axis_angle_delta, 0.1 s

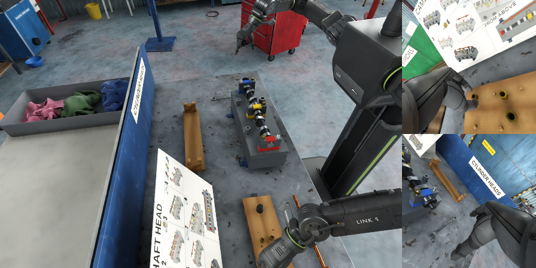R 452 -328 252, 0 0 -100, 96 27 0, 57, tips 13 -9 104, 13 85 105, 5 36 62, -8 34 55, -18 33 50. L 569 520 41, 5 2 -100, -90 -43 -5, 11, tips 13 -22 104, 13 -56 106, 5 -36 62, -8 -34 56, -18 -33 50. Base. Camera 710 674 773, 0 -68 -73, -99 9 -9

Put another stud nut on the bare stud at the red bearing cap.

right position: 0.0 0.0 0.0; rotation: 0.98 0.17 -0.04 0.1; thumb: 0.0 0.0 0.0; index: 0.0 0.1 -0.1; middle: 0.0 0.0 0.0; little: 0.0 0.0 0.0
left position: 0.1 0.1 -0.7; rotation: 0.59 0.33 0.74 0.5; gripper: 0.5; thumb: 0.0 -0.4 0.0; index: 0.0 0.5 0.0; middle: 0.0 0.0 0.0; ring: 0.0 0.0 0.0; little: 0.0 0.0 0.0
base: 0.0 0.0 0.0
